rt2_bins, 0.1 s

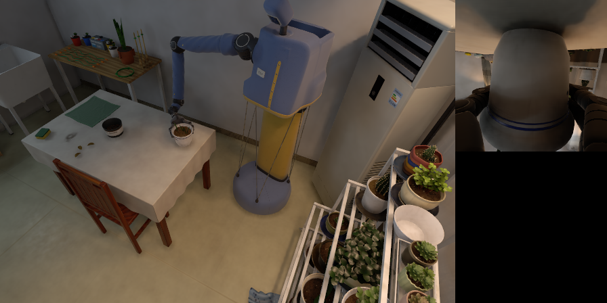R 501 -449 841, 42 91 -6, -91 42 0, 126, tips 0 -78 176, 15 67 178, -15 73 178. Base. Camera 1375 738 2140, -53 -45 -72, -66 75 2

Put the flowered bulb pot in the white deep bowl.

0 131 132 143 128 128 127 70 128 128 128 128 128 128 128 128 128 128 128 128
